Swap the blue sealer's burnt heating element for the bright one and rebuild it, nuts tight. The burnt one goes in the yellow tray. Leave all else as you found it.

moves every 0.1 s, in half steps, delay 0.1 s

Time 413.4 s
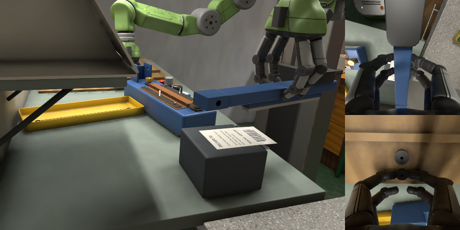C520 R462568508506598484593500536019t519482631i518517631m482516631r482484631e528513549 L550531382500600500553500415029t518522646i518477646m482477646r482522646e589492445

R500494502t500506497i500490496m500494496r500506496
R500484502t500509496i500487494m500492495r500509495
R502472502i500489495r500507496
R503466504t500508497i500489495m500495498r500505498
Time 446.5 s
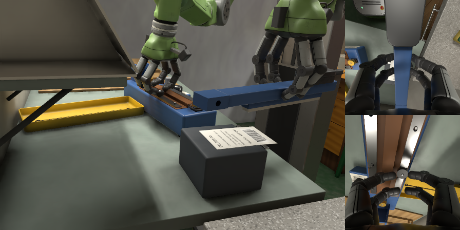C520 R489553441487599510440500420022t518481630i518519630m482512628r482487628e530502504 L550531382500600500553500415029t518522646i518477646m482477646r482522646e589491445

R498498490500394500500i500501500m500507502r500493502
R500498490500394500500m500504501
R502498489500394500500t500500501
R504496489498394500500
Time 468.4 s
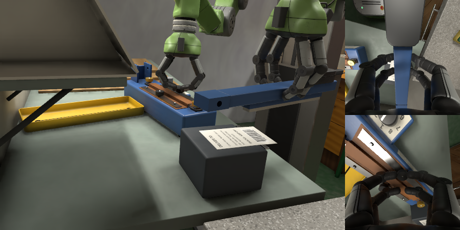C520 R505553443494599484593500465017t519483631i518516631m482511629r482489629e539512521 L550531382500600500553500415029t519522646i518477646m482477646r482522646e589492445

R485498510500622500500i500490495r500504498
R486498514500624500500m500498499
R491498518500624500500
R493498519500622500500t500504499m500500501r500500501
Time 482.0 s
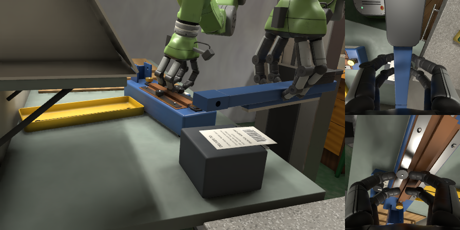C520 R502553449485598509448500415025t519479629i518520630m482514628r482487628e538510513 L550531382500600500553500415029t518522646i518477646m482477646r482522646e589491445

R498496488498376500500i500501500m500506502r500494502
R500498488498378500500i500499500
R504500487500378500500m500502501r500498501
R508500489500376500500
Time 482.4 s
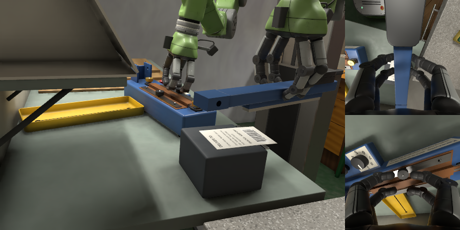C520 R502553445484598494533500406028t519478630i518522630m482521630r482480630e539512518 L550531382500600500553500415029t518522646i518477646m482477646r482522646e589491445

R513498492500376500500
R515498493498378500500
R516498497498378500500
R516498501500376500500
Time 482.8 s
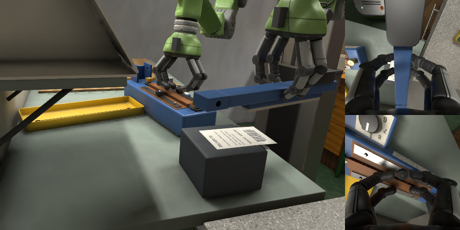C520 R505553442494598484594500466028t519478630i518522630m482521630r482479630e539513521 L550531382500600500553500415029t518522646i518477646m482477646r482522646e589491445

R517498503500376500500
R517498507500376500500
R516498512500376500500
R512498514500376500500
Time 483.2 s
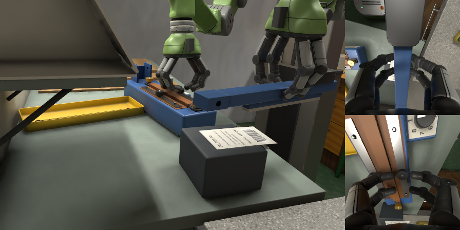C520 R509553443509599485586500552028t519478630i518522630m482522630r482479630e536510520 L550531382500600500553500415029t518522646i518477646m482477646r482522646e589491445

R509498517500376500500
R507498519500378500500
R505498519500378500500
R501498520500376500500
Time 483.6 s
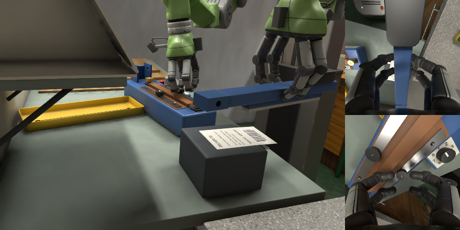C520 R510553446517599498515500599028t519478630i518522630m482522630r482479630e534504517 L550531382500600500553500415029t518522646i518477646m482477646r482522646e589491445

R497498519500374500500
R493498519500376500500t500502500i500499500m500499500r500501500
R490498516500376500500t500505500i500495500m500495500r500505500
R488498514500378500500t500505500
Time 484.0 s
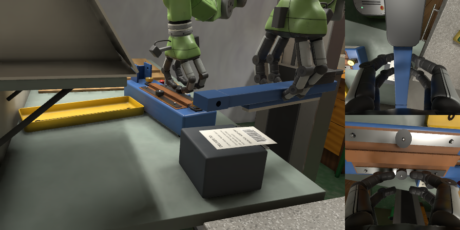C520 R509553450513598512432500573026t519479630i518521630m482521630r482479630e534496513 L550531382500600500553500415029t518522646i518477646m482477646r482522646e589491445

R491496510500412500500t500504500i500495500m500495500r500505500
R497498507500458500500t500498500i500495500m500496500r500504500
Rt500499499i500498499m500498499r500502499
Rt500502498i500494497m500495497r500505497
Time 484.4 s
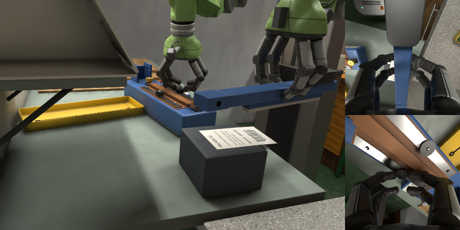C520 R508553451505598517405500530019t519481630i518516631m482515630r482485630e535492512 L550531382500600500553500415029t518522646i518477646m482477646r482522646e589491445

Rt500505497i500492495m500493495r500507495
R504498501500518500500t500503499i500496497m500497498r500503498
R510498498500564500500t500504499i500494498m500497500r500503500
R513498494500604500500t500505499i500493498
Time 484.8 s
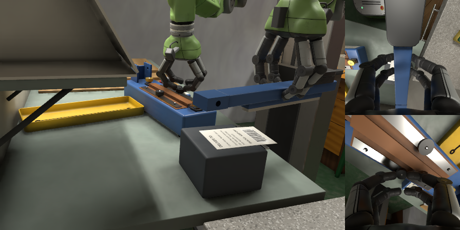C520 R508553451507598516408500539017t519483629i518515629m482510627r482490627e535492512 L550531382500600500553500415029t518522646i518477646m482477646r482522646e589491445

R513498492500620500500t500503500i500495499m500500501r500500501
R509500490498622500500
R506502489498624500500
R502502488500624500500
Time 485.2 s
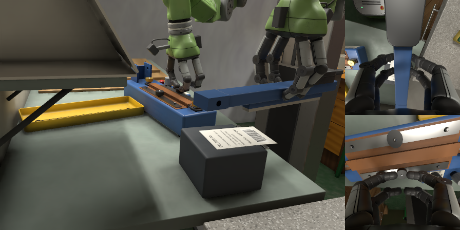C520 R510552448516599505469500595016t519483630i518515630m482510628r482490628e534498514 L550531382500600500553500415029t518522646i518477646m482477646r482522646e589491445

R498502488500622498500
R494502489500622498500
R492502491500622500500
R489502492500622500500
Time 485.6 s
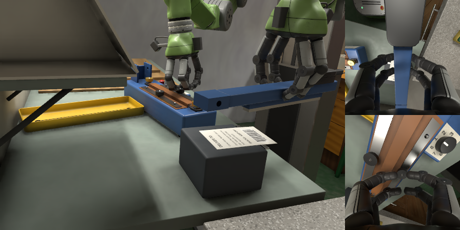C520 R510552444515598491553500585016t519484630i518516630m482510628r482490628e534506517 L550531382500600500553500415029t518522646i518477646m482477646r482522646e589491445

R485502494500624500500
R484502499500622500500
R484502501498624500500
R483502505498624500500
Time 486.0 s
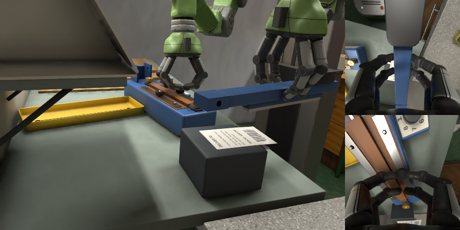C520 R507552442502599483599500512016t519484630i518516631m482510628r482490628e537511520 L550531382500600500553500415029t518522646i518477646m482477646r482522646e589491445

R483502509500622500500
R486502512500622500500
R486502516500622502500
R489502518500622502500
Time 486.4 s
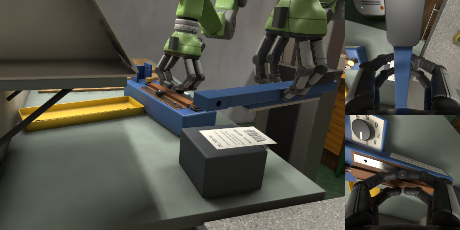C520 R503552443488598487572500431016t519484630i518516631m482510628r482490628e539513520 L550531382500600500553500415029t518522646i518477646m482477646r482522646e589491445

R493502519500622500500
R495502521500624500500
R500502522500624500500
R504502522500622500500
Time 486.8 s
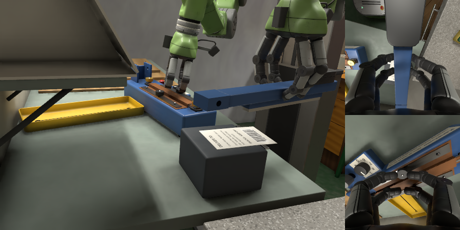C520 R502552447483599503482500402016t519484630i518516631m482510628r482490628e539512515 L550531382500600500553500415029t518522646i518477646m482477646r482522646e589491445

R507502521502622500500
R509502519502622500500
R513500516502622500500i500493497
R512500514500606502500t500501500i500496498
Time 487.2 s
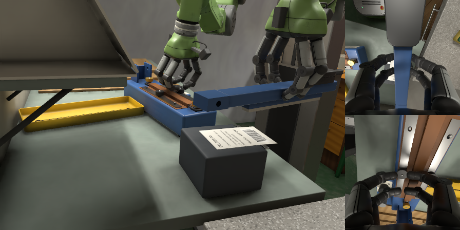C520 R504552450490599514419500442016t519484630i518516631m482510628r482490628e537509512 L550531382500600500553500415029t518522646i518477646m482477646r482522646e589491445

R508500511500568502500i500499500
R503502508500514500500t500499500i500501500m500501500r500499500
R494502503502450500500t500499500i500502500m500502500r500498500
R490502500502406500500t500498500i500503500m500503500r500497500
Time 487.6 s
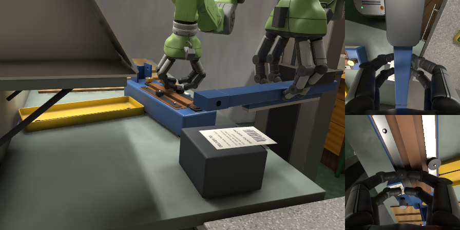C520 R505552451495599517404500472017t519483630i518516630m482511628r482490628e536508511 L550531382500600500553500415029t518522646i518477646m482477646r482522646e589491445

R489498494500388500500t500497500i500504500m500503500r500497500
R490498491500384500500t500495500i500506500m500508501r500492501
R492498491500384500500t500497501m500508502r500492502
R496496488500386500500i500502500r500493502
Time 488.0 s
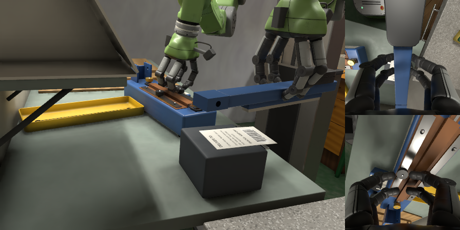C520 R502553449485598509453501412027t519479630i518521630m482516629r482484629e538510513 L550531382500600500553500415029t518522646i518477646m482477646r482522646e589491445

R498498488498388500500m500504501
R502498488498388500500i500499500m500502501r500498501
R504500489500386500500
R507498491500386500500t500507500i500496500m500496501r500504501
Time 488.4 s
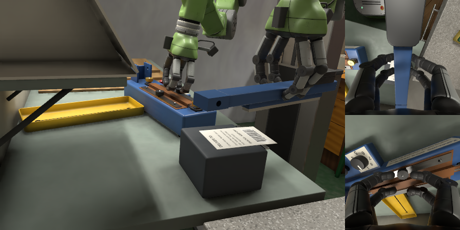C520 R502553445483598495532500405028t519478631i518522630m482521630r482479630e539513517 L550531382500600500553500415029t518522646i518477646m482477646r482522646e589491445

R511498492500388500500t500506500i500495500r500505500
R511496494498404500500i500495500m500495500r500505500
R506498499498444500500t500499500i500495500m500495500r500505500
R502498502t500498499i500499499m500499499r500501499
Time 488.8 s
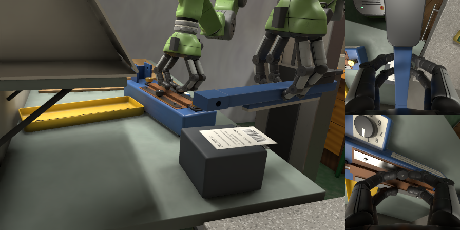C520 R504553443491598485587500450019t519483631i518518631m482517631r482484631e539514520 L550531382500600500553500415029t518522646i518477646m482477646r482522646e589491445

Rt500501498i500496497m500496497r500504497
Ri500495497m500496497
R499500504500506500500t500503499i500495498m500496498r500504498
R495498509500540500500i500495499r500503500
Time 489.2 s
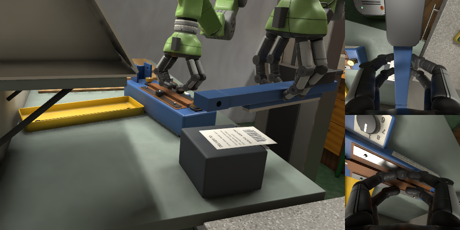C520 R504553442492598484588500452017t519483629i518517629m482513628r482487628e539514520 L550531382500600500553500415029t518522646i518477646m482477646r482522646e589491445

R492498511500582500500t500503500m500498500
R490500514500606500500i500493498m500498500r500502500
R490500516500610500500t500504499i500491496m500496499r500504499
R493500517500610500500t500505498i500490497m500496499
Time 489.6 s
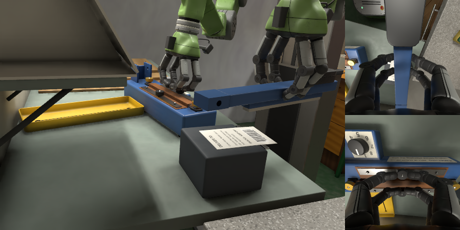C520 R502552445484598493539500408016t519484630i518516630m482510628r482491628e539513518 L551531382500600500553500415029t518522646i518477646m482477646r482522646e589491445

R495502519500610500500t500503499i500493498m500499500r500501500
R499502520500610500500
R503502520502610500500t500504498i500492497m500499500r500501500
R507502519502612500500i500490495
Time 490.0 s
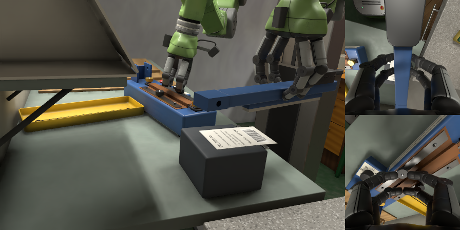C520 R502552448483599505471500404017t519484630i518517631m482508628r482492628e539512515 L550531382500600500553500415029t518522646i518477646m482477646r482522646e589491445

R511502516500612500500t500505498m500498499r500502499
R512504514500612500500t500506497i500489495m500498499r500502499
R514502512500606500500i500491497
R510502511502576500500t500502500i500497499m500499500r500501500
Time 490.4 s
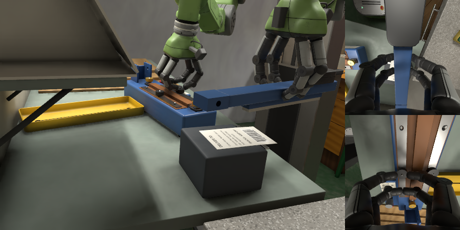C520 R504552450492599515411500454016t519484630i518516630m482507627r482493628e537509511 L550531382500600500553500415029t518522646i518477646m482477646r482522646e589491445

R505502507502540500500t500499500i500501500m500501500r500499500
R503502506500514500500t500498500i500502500m500502500r500498500
Rt500498500i500503500m500503500r500497500
Rt500497500i500504500m500503500r500497500
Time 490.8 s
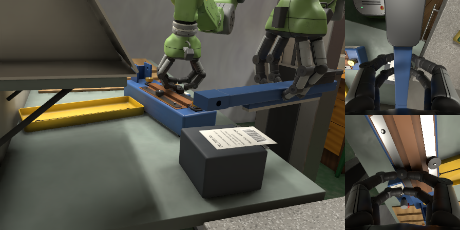C520 R505553451496599517402500480018t519482630i518517630m482508627r482492628e536508510 L550531382500600500553500415029t518522646i518477646m482477646r482522646e589491445

Rt500495501i500506500m500507501r500493501
Rt500494501m500510502r500489502
Rt500498500i500502500m500510502r500490502
Rm500507502
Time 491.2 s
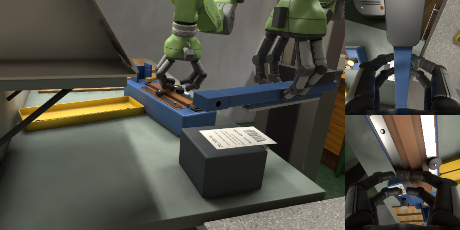C520 R505553451496598517402500479030t519477631i518522630m482516629r482484629e536509510 L550531382500600500553500415029t518522646i518477646m482477646r482522646e589491445

Rr500496501
Rt500501500m500502501r500498501
hold
hold
R501478506t500501500i500499500
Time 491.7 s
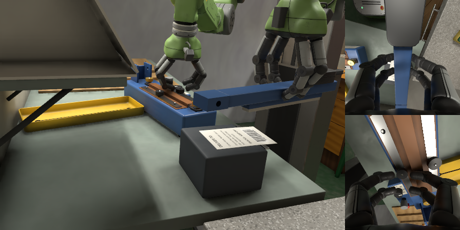C520 R505553451496598517402500479028t519478630i518522630m482521630r482479630e536509510 L550531382500600500553500415029t518522646i518477646m482477646r482522646e589491445

R498456512500498500500
R489444532500490500500
R477444556498480498500
R461448581496470499500
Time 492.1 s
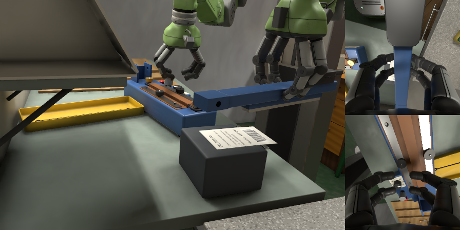C520 R504545455496599516403500475026t519479630i518521630m482521630r482479630e536502513 L550531382500600500553500415029t518522646i518477646m482477646r482522646e589491445

R447458600496464499500
R434474606495460497500
R426488605495458497500
R421496602497458496500
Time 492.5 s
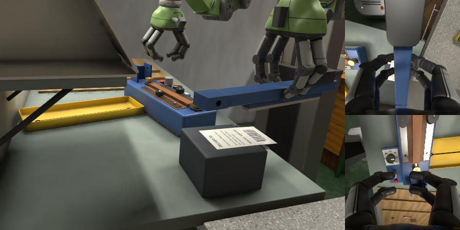C520 R490537477494599509415500447026t519479630i518521630m482521630r482479630e536499531 L550531382500600500553500415029t518522646i518477646m482477646r482522646e589491445

R421498602497456496500
R422500604497456496500
R426504607497458496500
R435512610497458496500
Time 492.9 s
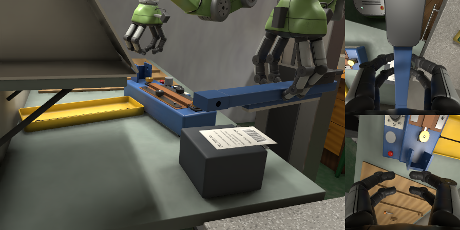C520 R476537495494600505432500426026t519479630i518521630m482521630r482479630e534500540 L550531382500600500553500415029t518522646i518477646m482477646r482522646e589491445

R445520612497458496500
R454526613497460494500
R456528615499462496500
R458530616499462496500
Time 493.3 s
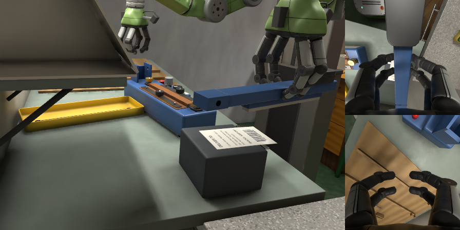C520 R465542517498600501457500410026t519479630i518521630m482521630r482479630e533501549 L550531382500600500553500415029t518522646i518477646m482477646r482522646e589491445

R458532616499460496500
R458532616499460494500
R458532616501460494500
R457532619501458496500
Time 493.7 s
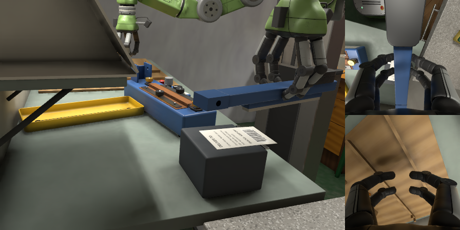C520 R455549544502600499488500401026t519479630i518521630m482521630r482479630e528502557 L550531382500600500553500415029t518522646i518477646m482477646r482522646e589491445

R456532617501458496500
R458532614501460496500
R458530612503462495500
R464526601504466497500
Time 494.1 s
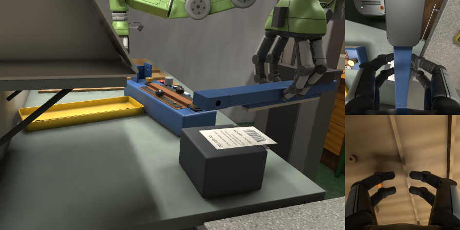C520 R447555565506600500514499401026t519479630i518521630m482521630r482479630e522500561 L550531382500600500553500415029t518522646i518477646m482477646r482522646e589491445

R469520584504470497500
R479514558502480500500
R487506534502488500500
R496502515
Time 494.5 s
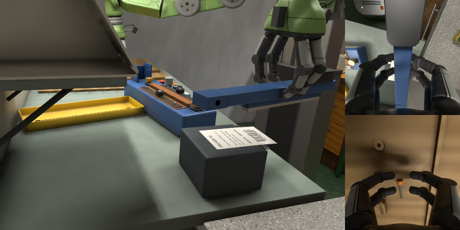C520 R441560580508600502532499405026t519479630i518521630m482521630r482479630e513498567 L550531382500600500553500415029t518522646i518477646m482477646r482522646e589491445

R499498504502498502500
hold
hold
hold
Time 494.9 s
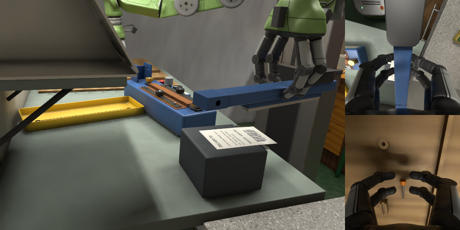C520 R441560581508600503533500406026t519479630i518521630m482521630r482479630e512498568 L550531382500600500553500415029t518522646i518477646m482477646r482522646e589491445

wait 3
R504500499
hold
R502500500
hold
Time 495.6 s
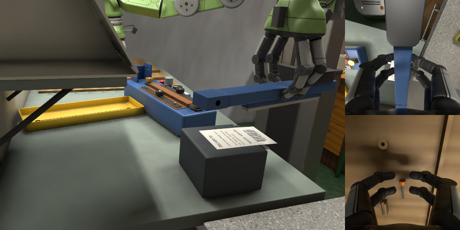C520 R441560581508600503533500406026t519479630i518521630m482521630r482479630e512498568 L550531382500600500553500415029t518522646i518477646m482477646r482522646e589491445

hold
hold
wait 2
R506518501
R509538503498502500500
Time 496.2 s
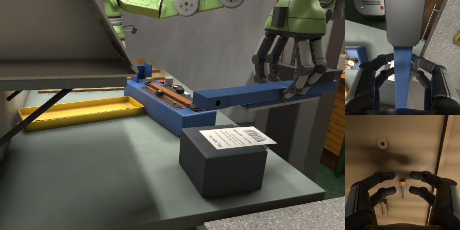C520 R441560581508600503533500406026t519479630i518521630m482521630r482479630e512498568 L550531382500600500553500415029t518522646i518477646m482477646r482522646e589491445

R507542503
R502530502
R502516500
hold
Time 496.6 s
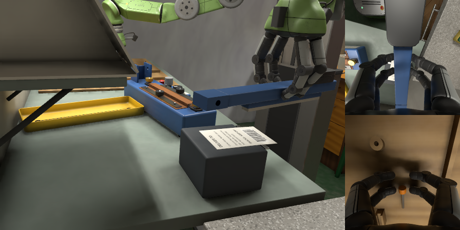C520 R442568581508600502532499405026t519479630i518521630m482521630r482479630e513501568 L550531382500600500553500415029t518522646i518477646m482477646r482522646e589491445

hold
R502498502t500502500i500498500m500498500r500503500
Rt500504500i500496500m500495500r500505500
hold
Rt500503500i500496500m500495500r500505500
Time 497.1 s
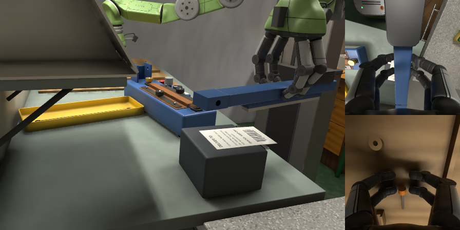C520 R442568581508600502532500405023t519481630i518520630m482520630r482481631e513502568 L550531382500600500553500415029t518522646i518477646m482477646r482522646e589491445

Rt500503500i500496500m500495500r500505500
Ri500496500m500495500r500505500
Rt500503500i500496500m500501500r500499500
Rt500503501i500496501m500501500r500499500
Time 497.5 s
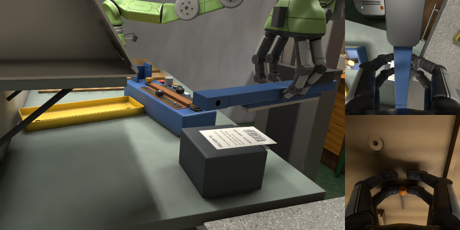C520 R442568581508600502532500405014t519485630i518515630m482515631r482485631e513502568 L550531382500600500553500415029t518522646i518477646m482477646r482522646e589491445

Rt500503500i500496500
Rt500504500i500495500
Rt500504500i500495500
Ri500495500
